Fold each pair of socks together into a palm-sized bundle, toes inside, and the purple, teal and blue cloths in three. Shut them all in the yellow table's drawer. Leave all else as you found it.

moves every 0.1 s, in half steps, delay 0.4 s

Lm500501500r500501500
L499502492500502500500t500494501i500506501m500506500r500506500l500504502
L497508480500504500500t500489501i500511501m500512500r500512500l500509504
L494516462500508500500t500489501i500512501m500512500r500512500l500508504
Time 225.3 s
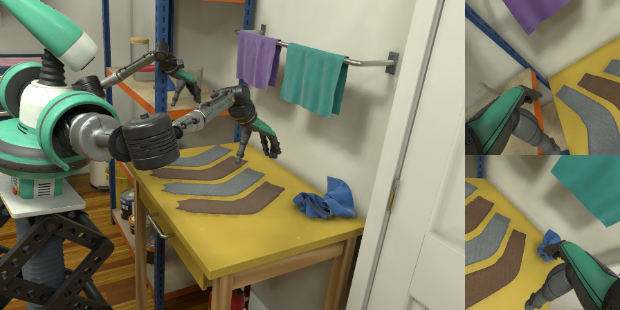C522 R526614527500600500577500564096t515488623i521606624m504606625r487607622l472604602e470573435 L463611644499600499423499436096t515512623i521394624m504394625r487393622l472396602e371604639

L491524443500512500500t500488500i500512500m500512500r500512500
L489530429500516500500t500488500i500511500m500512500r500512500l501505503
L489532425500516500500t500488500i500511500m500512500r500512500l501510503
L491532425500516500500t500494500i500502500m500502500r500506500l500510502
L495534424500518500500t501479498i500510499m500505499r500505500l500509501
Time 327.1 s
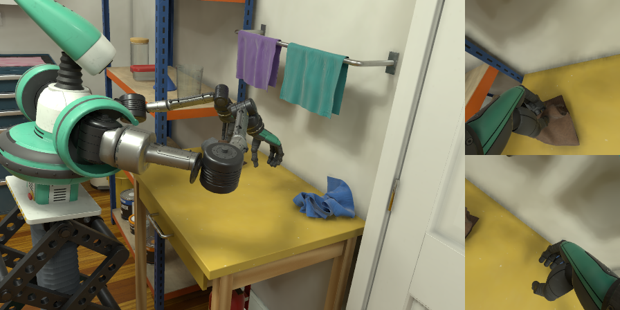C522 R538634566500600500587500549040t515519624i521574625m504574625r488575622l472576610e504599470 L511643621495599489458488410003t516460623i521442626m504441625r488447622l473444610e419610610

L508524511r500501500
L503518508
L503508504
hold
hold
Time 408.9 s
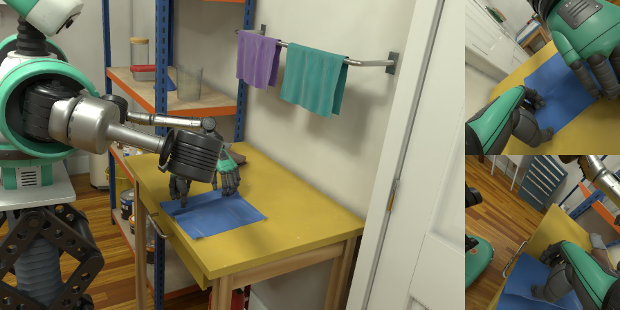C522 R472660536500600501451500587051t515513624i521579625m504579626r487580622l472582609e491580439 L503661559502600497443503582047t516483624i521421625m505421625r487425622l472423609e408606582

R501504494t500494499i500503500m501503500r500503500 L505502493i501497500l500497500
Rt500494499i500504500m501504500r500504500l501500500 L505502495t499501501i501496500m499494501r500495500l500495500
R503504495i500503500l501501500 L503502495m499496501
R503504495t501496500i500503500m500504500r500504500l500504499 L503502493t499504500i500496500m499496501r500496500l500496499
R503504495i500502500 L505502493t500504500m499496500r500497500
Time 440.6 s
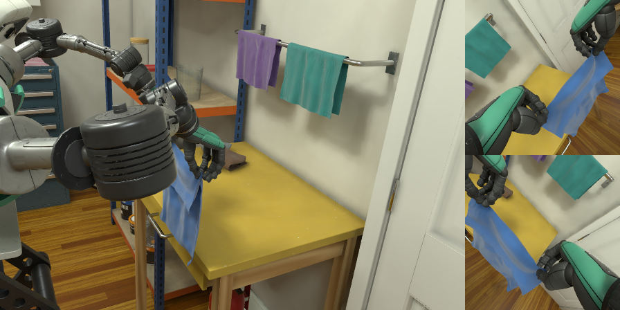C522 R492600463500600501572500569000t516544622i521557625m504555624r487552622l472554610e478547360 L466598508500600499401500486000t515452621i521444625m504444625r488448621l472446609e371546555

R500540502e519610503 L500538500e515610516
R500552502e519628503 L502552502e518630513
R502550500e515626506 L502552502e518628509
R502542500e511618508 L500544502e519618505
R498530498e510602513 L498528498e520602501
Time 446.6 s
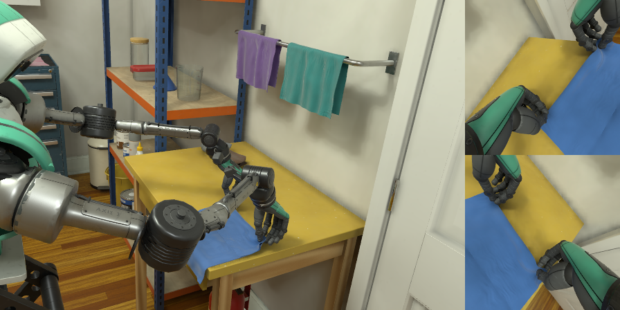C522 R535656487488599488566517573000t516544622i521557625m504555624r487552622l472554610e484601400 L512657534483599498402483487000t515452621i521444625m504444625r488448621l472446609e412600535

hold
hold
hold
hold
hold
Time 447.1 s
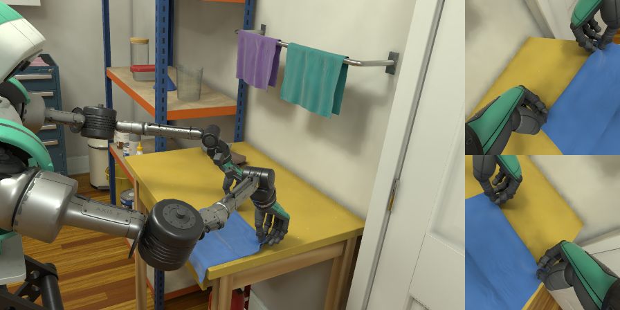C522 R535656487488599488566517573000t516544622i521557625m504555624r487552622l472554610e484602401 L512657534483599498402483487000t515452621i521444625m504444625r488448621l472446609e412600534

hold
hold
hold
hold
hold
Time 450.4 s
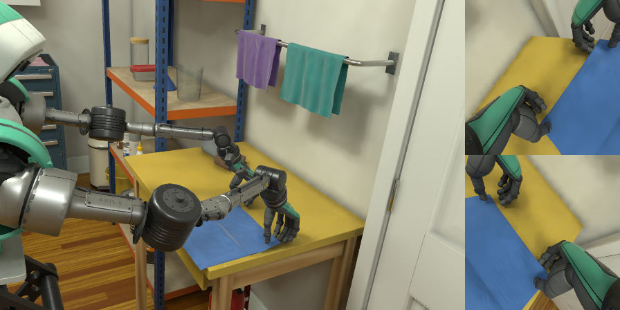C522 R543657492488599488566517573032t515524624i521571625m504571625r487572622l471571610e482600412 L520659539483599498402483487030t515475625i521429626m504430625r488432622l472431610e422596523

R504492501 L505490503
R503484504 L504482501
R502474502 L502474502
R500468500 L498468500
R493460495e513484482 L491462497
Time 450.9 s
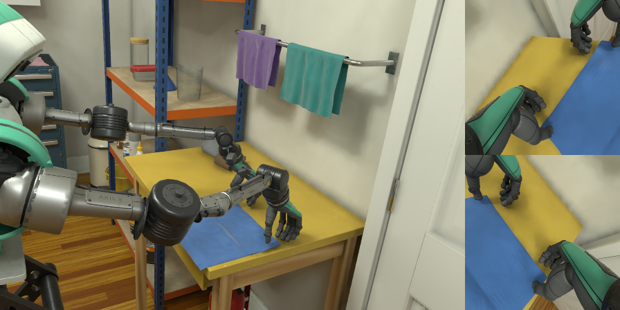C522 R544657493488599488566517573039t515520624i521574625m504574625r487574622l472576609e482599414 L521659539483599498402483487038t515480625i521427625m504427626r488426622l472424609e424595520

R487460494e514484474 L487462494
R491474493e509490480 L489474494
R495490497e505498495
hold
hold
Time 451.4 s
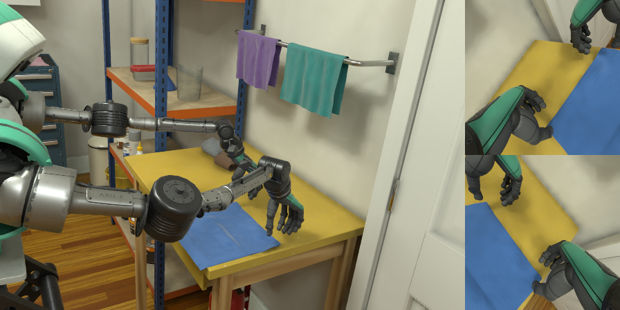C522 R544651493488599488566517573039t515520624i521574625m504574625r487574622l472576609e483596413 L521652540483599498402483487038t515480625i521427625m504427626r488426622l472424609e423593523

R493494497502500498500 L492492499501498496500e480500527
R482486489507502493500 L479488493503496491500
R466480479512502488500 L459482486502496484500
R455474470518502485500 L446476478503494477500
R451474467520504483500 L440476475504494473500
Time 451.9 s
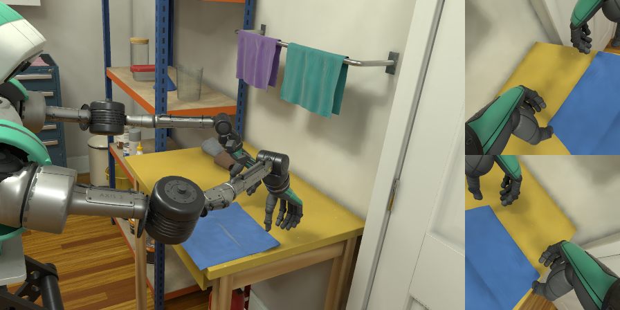C522 R543647492488599488566517573039t515520624i521574625m504574625r487574622l472576609e484595411 L520649539483599498402483487038t515480625i521427625m504427626r488426622l472424609e421593527

R448480465519504481500 L439480473504494473500
R449490467519504481500 L440490475504492473500
R449496467521504481500 L443496474504492471500e421516536
R449500469521504481500 L443502472506494473500
R451504469519504481500 L443504470506494473500
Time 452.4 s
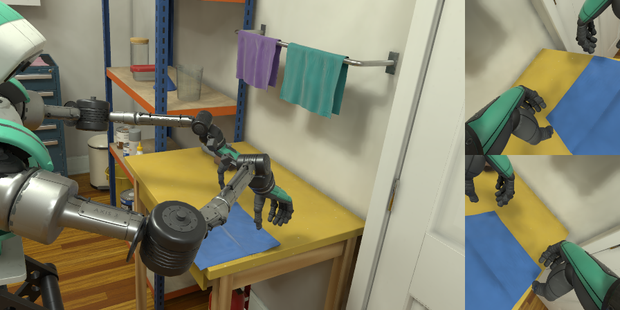C522 R535643487500600500569501572039t515520624i521574625m504574625r487574622l472576609e486598390 L511644535499600501402500482038t515480625i521427625m504427626r488426622l472424609e403598544

R451504469519504481500e477508439 L443504472506494473500
R451504469519504481500e473510441 L443506474506494473500
R451506469519504481500 L445506472506494473500
R453508469519506479500 L445508472508494472500
R453508469519506479500 L447508472508492474500
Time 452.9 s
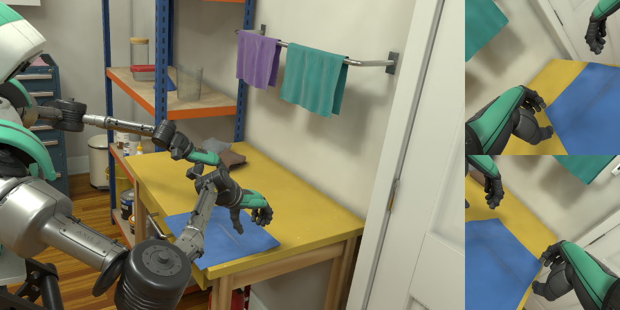C522 R523641479519597518570474567039t515520624i521574625m504574625r487574622l472576609e482603369 L496643528525597507406525476038t515480625i521427625m504427626r488426622l472424609e382603552

R453508471517504479500 L447510472508494474500
R451510471517504479500 L447510472510494472500e454520493
R449512469519504477500 L445512472510494472500
R447516468519506477500 L445516470510494472500
R442522466519506477500e468518477 L443524468510496472500
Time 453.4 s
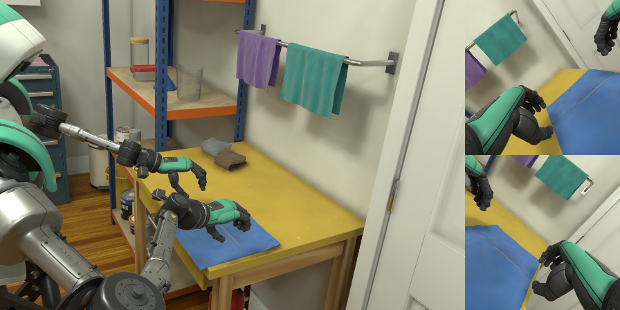C522 R511643471537587533565450557039t515520624i521574625m504574625r487574622l472576609e473607355 L483644522547587515417549474038t515480625i521427625m504427626r488426622l472424609e366609553

R442534466517506477500 L440534467512496472500
R445544468516504475500 L443544468512496474500
R454552475517502477500 L456552474510496474500
R465554481517502479500 L469554480511498476500
R478548489512500484500 L482548489507500481500e503526481
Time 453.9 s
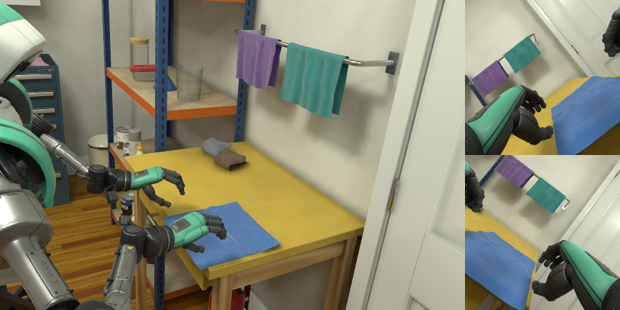C522 R497646463554571545556430544039t515520624i521574625m504574625r487574622l472576609e464612347 L469647514566571524434570475038t515480625i521427625m504427626r488426622l472424609e355615549

R489538496508500489500 L491538493504500487500e508518489
R498522498503500493500 L498522498503500493500
hold
L500500500
hold
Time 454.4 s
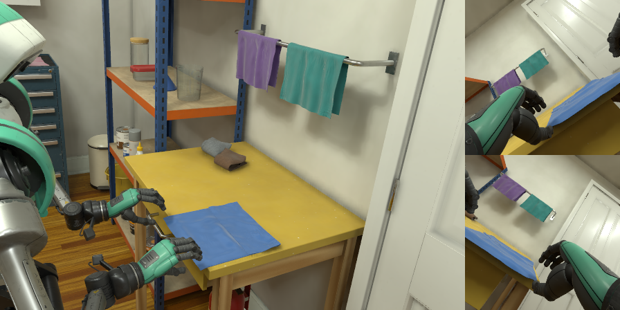C522 R487657458567553552542415532039t515520624i521574625m504574625r487574622l472576609e457621346 L458659508579553532451585481038t515480625i521427625m504427626r488426622l472424609e350624543

hold
hold
R504502501 L502504502
R507506505 L507508505
R513510508 L515510508
R520512511 L522510509
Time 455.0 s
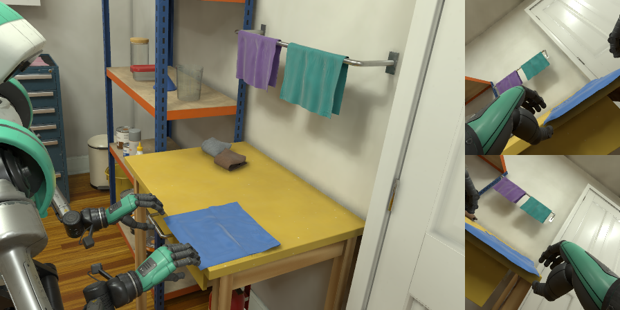C522 R487660457568550553539413531039t515520624i521574625m504574625r487574622l472576609e456622347 L458661508581550532454587482038t515480625i521427625m504427626r488426622l472424609e351625542

R524510513 L524508513
R524504515 L524504515
R524500515 L526500514
R524500515 L526500512
R520502511 L520500511
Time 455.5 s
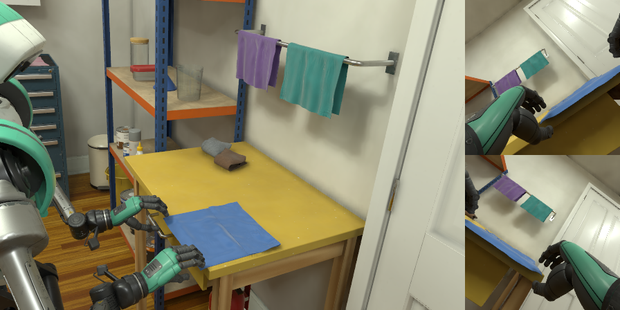C522 R490662459569550553539413531039t515520624i521574625m504574625r487574622l472576609e457623349 L461664509580550532454587482038t515480625i521427625m504427626r488426622l472424609e353626542

R513500508 L513500508
R507498503
hold
hold
hold
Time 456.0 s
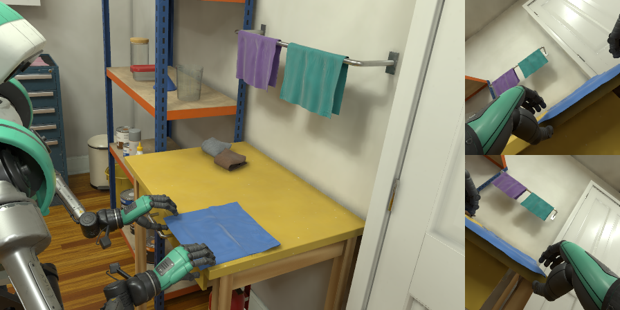C522 R496663463568550553539413531039t515520624i521574625m504574625r487574622l472576609e458625352 L468664513580550532454587482038t515480625i521427625m504427626r488426622l472424609e356627541

R500498500t500502500r500498500l500498500 L500496500t500496499i500501500m500501500r500502500l500502500
R498494500t500506500i500498500m500498500r500495500l500495500 L498494498t500491498i500503499m500502499r500505500l500505500
R498492498t500502500r500498500l500497500 L498494498t500496500i500504500m500504500r500504500l500504500
R498494498t500503500i500496500m500495500r500497500l500497500 L498494498t500496500i500502500m500502500
Rt500502500i500499500m500499500 Lt501492498i500504499m500503499
R500498500t501509498i500496499m500498499 Lt500501500i500499500m500501500
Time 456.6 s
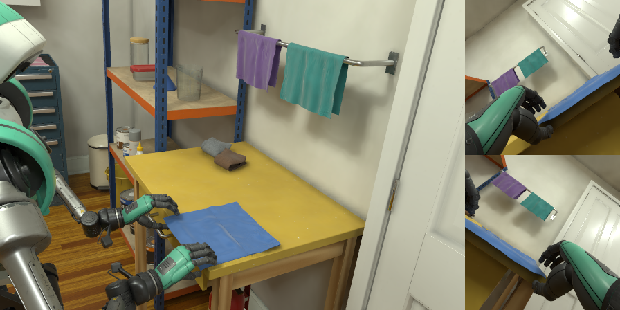C522 R497662463568550553539413531038t515521624i521574625m504574625r487573622l472575609e458625352 L468664513580550532454587482036t515478624i521427625m504427626r488427622l472425609e356627541

Rt500499500i500499500m500499500 Lt500497500i500502500m500502500r500505500l500505500
Rt500503500i500497500m500498500r500498500l500497500 Lt499503502i500499501r500502500l500502500
R498500500t499498501i500500501 Lt500501500i500499500m501500500r500504500l500504500
Rt500499500m501500500l500498500e506496501 Lt500495499i500503500m500502500r500503500l500503500
Rt500506499i500497500m500498500 Lt500501500i500502500r500499500l501500500
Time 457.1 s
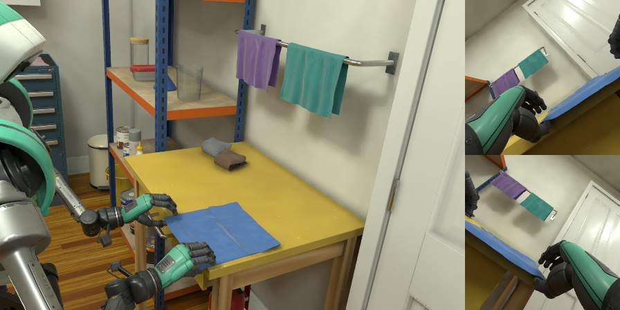C522 R496661463568550553539413531026t515528623i521569625m504570625r487569622l472571609e458624352 L468663513580550532454587482025t516471623i521431625m504431625r488431622l472429609e356627542

Rt500501500i500497500 Lt500497500i500501500m500501500r500501500l500501500
Rt500503500m500499500 Lt501492498i500503499m500502499r500502500l500502500
Rt501508498i500494498m500497499 Lt500502500i500501500m500501500r500499500l500499500
Rt500498501i500501500m500499500 Ll500498500
Rt500498500i500500501m500501500r500495500l500496500 L498500500t499504502i500502501m500502501r500499500l500499500
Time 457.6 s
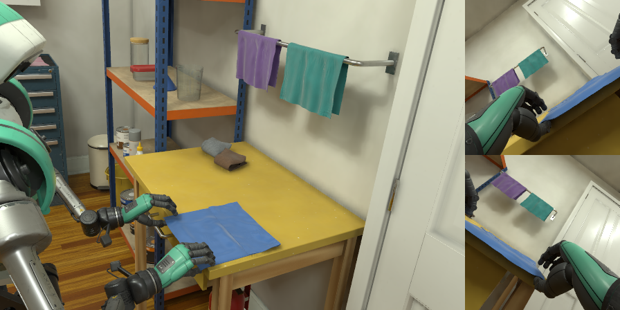C522 R496661463568550553539413531024t515529624i521567625m504568625r487567622l472569609e459624352 L468663513580550532454587482022t515470624i521433625m504433625r488435622l473433609e356627542

R500500498t499500500i500499500m500500501r500493500l500494500 L498500498t500497500i501500500m500499500r500504500l500503500
Rt500499500i500499500m500499500r500498500l500498500 Lt500499500i500501500m500501500r500502500l500501500
R498498498t500503500i500498499m500499500r500497500l500497500 Li500501500m500501500
Rt501507498i500496499m500498499 Lt500499500i500502500m500503500r500501500l500502500
Rt500501501i500498500m500496500r500499500l500499500 L498498500i500501500m500500499r500504500l500504500
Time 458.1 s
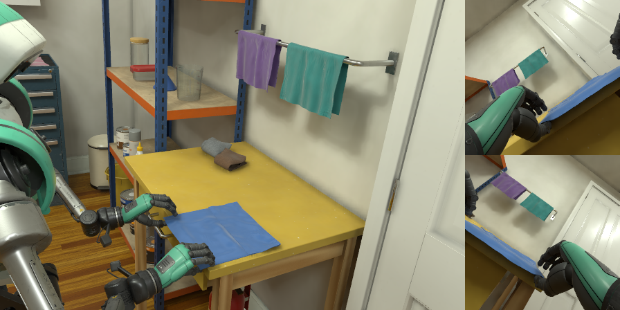C522 R496661463568550553539413531021t515530624i521565626m504566625r487565622l472567609e459624352 L467663513580550532454587482021t515471624i521435625m504435625r488434622l472432609e356627542

Rt500502500m500499500r500498500l501498500 Lt501492498i500503499m500501499
Rt499496502i500501501m500500501r500501500l501501500 Lt499500500i500501500m500501500r500502500
Rt500501500m500499500r500498500l500498500 Lt500495498i500503499m500502500r500502500l500503500
Rt500507498i500496499m500497499r500497500l500497500 Lt501491497i500505498m500504499r500502500l500502500
Rt500501500i500499500m500499500r500499500l500499500 Lt500502501i500500501m500501500r500498500l500498500
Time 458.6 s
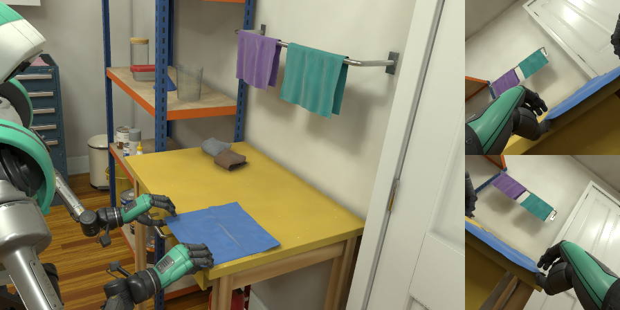C522 R496661462568550553539413531013t516534623i521561625m504563625r487561622l472563609e459624352 L467663512580550532454587482016t515468624i521436625m504436625r488439622l472437609e356627542

Rt500497500m500499500r500502500l500503500 Lt500502501i500499501r500501500l500501500
Rt500498502i500499501m500499501r500497500l500497500 Lt500498500i500501500m500501500
R498500498t500502501i500496500m500496500r500495500l500495500 L500500498t500500501i500503500m500503501r500505500l500506500
Ri500495500m500495500l500495500 Lt499499501i500504500r500505500l500506500
Rt500506500i500494500m500495500r500494500l500495500 Lt499500502i500502501m500504501r500505500l500506500
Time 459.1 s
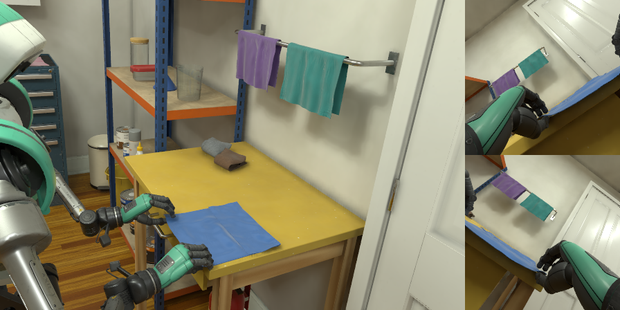C522 R496661462568550553539413531009t515536623i521560625m504562625r487559622l473561609e459624352 L467663513580550532454587482008t516462623i521440625m504439624r488440622l472438609e356627542

Rt500506500i500495500m500495500r500494500l500495500 Lt500498501i500504500m500505500r500505500l501506500
Ri500494500m500495500r500494500l500495500 Lt500496500i500504500m500506500r500505500l501506500
Rt500506500i500494499m500495500r501495500l500495500 Lt500495500i500505500m500506500r500506500
Rt500506499i500493498m500495500l500496500 Lt500494500i500505500m500506500
Rt500507499m500495500 Lt500493499i500506499m500506499
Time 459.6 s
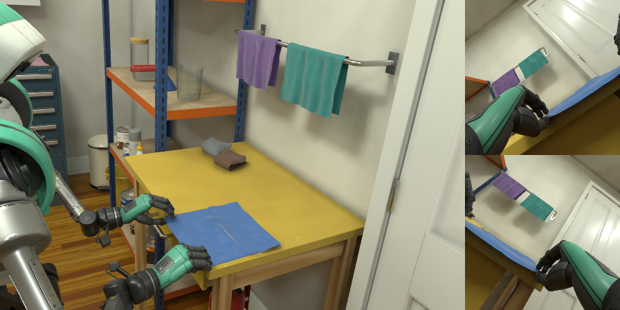C522 R496661462568550553539413531003t515538625i521555626m504557625r487553622l472556609e459624352 L467663512580550532454587482005t515463624i521443625m504443626r488446622l472446609e356627542

Rt500505499i499496499m500499500 Lt500495499i500507498m500506498
Rt501511496i499493497m500498498 Lt500493498i499504499m500504498
Rt501518493i498489496m501496497 Lt501487496i499507498m501505498
Rt502524492i498486495m501493497 Lm501505497
L498500500
R498500500t502522492i499485494
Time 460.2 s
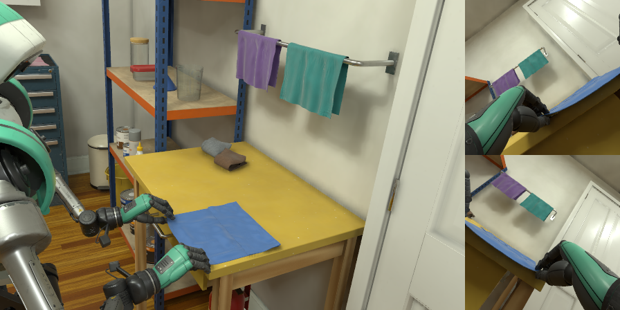C522 R495661462568550553539413531000t515540626i522552626m504551626r488547622l472549609e459624352 L467663512581550532454587482000t515462626i522446626m503448627r488453622l473451609e356627542

hold
R498500498 Li499507497
Rt502522492 L498500498t501486496
Rm500494497 Lt501486495i499508497
L500500500
Lt501486495m500506497
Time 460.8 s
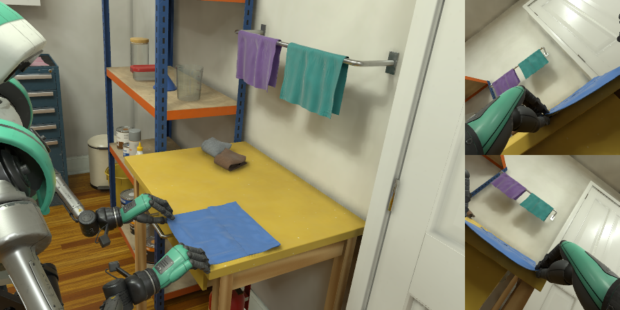C522 R495661462568550553539413531000t515543626i523551626m504550626r488547622l472549609e459624352 L467663512580550532454587482000t515461626i521446627m504448626r488453622l473451609e355627542

Ri496488495
Lt501485495
hold
Lt502484495i499509497
hold
Lm501506498
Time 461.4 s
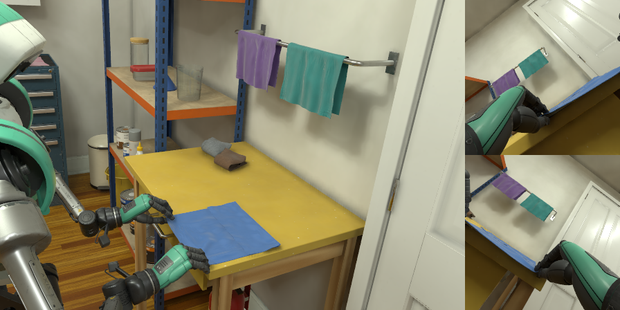C522 R495661462568550553539413531000t513544625i523550625m504550626r488547622l472549609e459624351 L467663512580550532454587482000t515461625i521446626m503448626r488453622l473451609e355627542

Lt502483494
R502496500 L500496500i499510496
R502486502498500502500 L500486500498500502500t502482494m501506497
R505472503497500505500 L505472503497500507500
R511454504493500509500 L509454507496500511500
R517444507490500514500 L516444510494500515500t502481493e504470524
R524442515487500518500 L522442513493500519500
R531446518485500520500 L531446518491500524500t502480493i499512496m500507497
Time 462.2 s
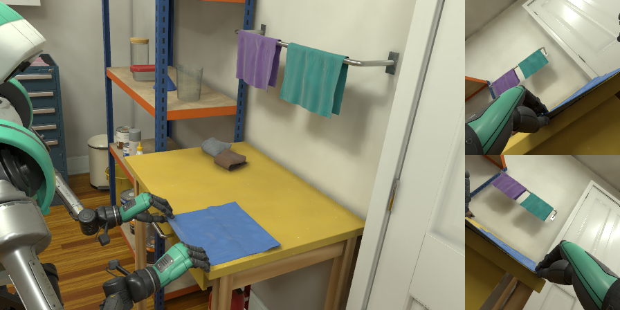C522 R495660462568551553540414531000t513544625i521550625m504550626r488547622l472549609e459623351 L467661512580551532453586481000t515461626i521446626m504449627r488453622l473451609e355626542

R538450521483500521500 L538450521490500528500t502478492i499513495
R540456522481500523500 L540456522488500528500m501507496
R542464524482500525500 L542464524488500528500
R542470526482500525500e537474531 L544470524488500528500
R544476526482500525500m501493497e538474535 L544474526488500530500
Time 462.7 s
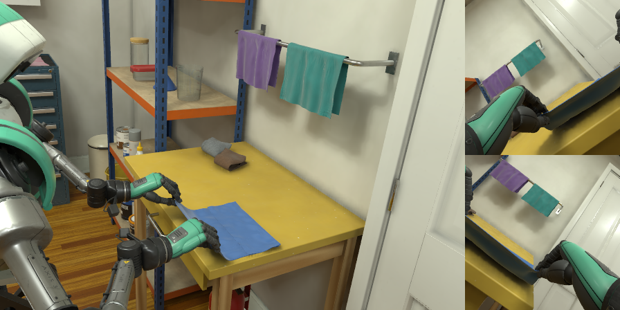C522 R501647465559566546552425540000t513544625i521550626m504550626r488547622l472549609e463616349 L472648515570566528439575476000t514461626i521446627m503449626r488453622l473451609e356619547

R546478525481500523500e536476539 L547478527488500528500
R546484525481500523500 L547484527488500528500m500508496
R546486525482500525500 L547486527490500528500
R546492525482500525500 L546492525490500528500e557472500
R546498525482502525500 L546500525488500528500
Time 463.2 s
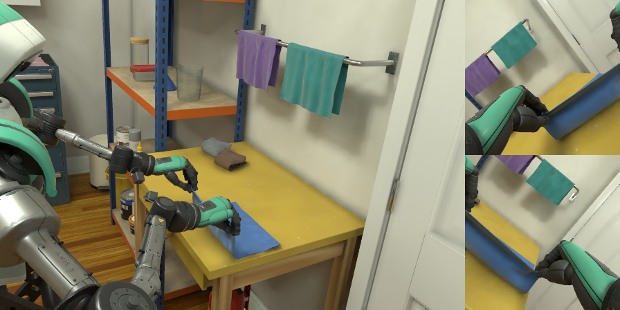C522 R511639471543584534566445551000t513544625i521550626m504550626r488547622l472549609e472610355 L483640522550584521422554469000t515460625i521445627m504448627r488453622l473451609e366613551

R544508526481502523500 L544506526488500528500
R542514526481500523500 L545514528488500528500
R542516524481500523500 L545518528490498528500
R544520524481500523500 L544520526490498528500
R544524524482500525500 L542524524488500530500
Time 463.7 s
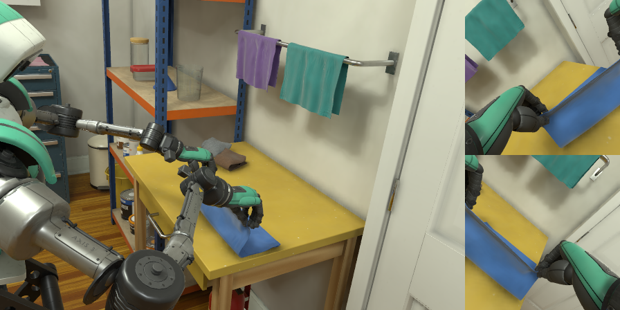C522 R523637478523595519576470558000t513545625i521550626m504550627r488547622l472549609e480605368 L495639528528595511411530465000t514460625i521445627m503448627r488453622l473451609e380607551

R542530524482500525500 L542530524488500530500
R540536522481500523500 L542536524490500528500
R538544521483500521500 L538542525492500526500
R533546519486502516500 L534546521491498522500
R526544514488502512500 L527546516494498517500
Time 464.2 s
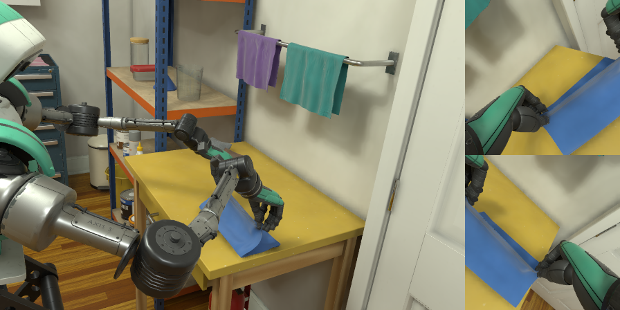C522 R533643484501600502579498562000t513545625i521550626m504550627r488547622l472549609e485603385 L505644534502600501407502464000t514460625i521445627m503448627r488453622l473451609e397603546

R519536507491500507500 L518538511498500510500
R511524504 L509524507
R504510501 L503510504
R500502498500502500500 L498502502500498500500
hold
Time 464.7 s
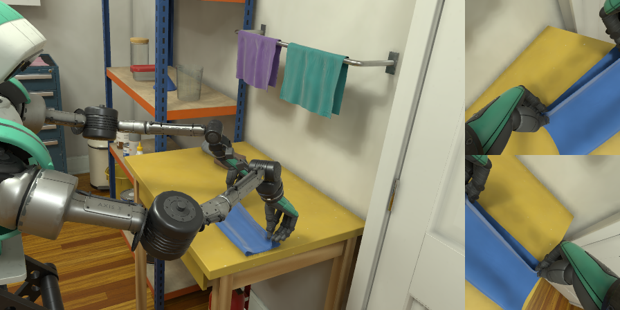C522 R541654489484598489577519560000t513545625i521550626m504551627r488547622l472549609e484601406 L513655538482598493409480464000t514460625i521445627m503448627r488453622l473451609e414600533

R502500498
hold
hold
R504504501 L502506502
R507510503m500493496 L505510503
